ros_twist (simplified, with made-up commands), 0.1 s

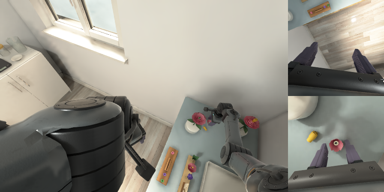R 273 -675 833, 0 0 -100, 70 -71 0, 46. L 318 -34 1364, 0 0 -100, 0 100 0, 94. Base. Camera 220 -38 1756, 47 -30 -83, -53 -85 0

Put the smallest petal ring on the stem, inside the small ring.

right_twist: {linear: {x: 0.001, y: 0.004, z: -0.017}, angular: {x: 0.00, y: 0.00, z: 0.00}}
right_gripper: {position: 0.046}
left_twist: {linear: {x: 0.000, y: 0.000, z: 0.000}, angular: {x: 0.00, y: 0.00, z: 0.00}}
left_gripper: {position: 0.094}
cmd_vel: {linear: {x: 0.000, y: 0.000}, angular: {z: 0.00}}
